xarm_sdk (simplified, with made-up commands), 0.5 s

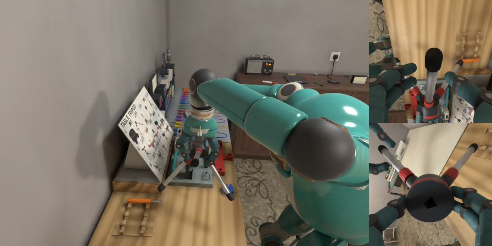R 447 8 254, 3 89 -45, 51 -40 -76, 56, tips 0 -39 145, 12 35 146, -12 34 146. L 456 165 319, 4 -8 -100, 100 -8 5, 41, tips 0 30 145, 12 -29 147, -12 -29 147. Base. Camera 453 751 747, 6 -88 -47, -100 -8 1
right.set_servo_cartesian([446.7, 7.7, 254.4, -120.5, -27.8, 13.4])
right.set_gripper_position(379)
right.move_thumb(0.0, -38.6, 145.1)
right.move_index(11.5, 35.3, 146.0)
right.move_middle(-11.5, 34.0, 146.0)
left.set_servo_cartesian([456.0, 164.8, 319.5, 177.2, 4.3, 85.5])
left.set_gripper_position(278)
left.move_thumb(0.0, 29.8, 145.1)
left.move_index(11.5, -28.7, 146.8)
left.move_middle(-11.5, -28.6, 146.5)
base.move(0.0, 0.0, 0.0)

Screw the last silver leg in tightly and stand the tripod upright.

right.set_servo_cartesian([446.5, 7.7, 255.6, -120.2, -28.0, 13.3])
right.set_gripper_position(278)
right.move_thumb(0.0, -0.2, 132.4)
right.move_index(11.5, 4.2, 136.4)
right.move_middle(-11.5, 3.2, 136.4)
left.set_servo_cartesian([457.5, 185.0, 324.1, 190.3, 36.4, 95.7])
left.set_gripper_position(280)
left.move_thumb(0.0, 29.9, 145.0)
left.move_index(11.5, -28.8, 146.6)
left.move_middle(-11.5, -28.3, 146.5)
